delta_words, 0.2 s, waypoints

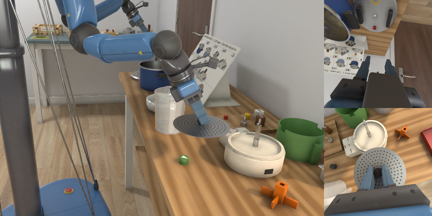R 130 328 763, 50 87 2, 6 -1 -100, 25. L -69 247 1711, 61 79 11, -17 -1 99, 45. Base. Camera 488, 2 37 93, 100 -5 0

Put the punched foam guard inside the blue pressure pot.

R left 7 up 19 away 50 ccw 9 close 24 L right 0 B500500500
